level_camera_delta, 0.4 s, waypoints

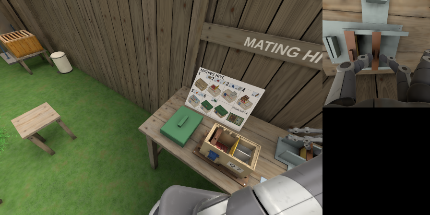R 794 654 315, -7 100 6, -78 -9 61, 17, tips 0 -22 176, 30 125 157, 0 19 178, -30 124 157. Base. Head 9 47. Camera 1566, 0 73 68, 100 0 0

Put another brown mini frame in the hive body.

R500505500500499500499t500500500i500500500m500501500r500500500 B500500500 E500499
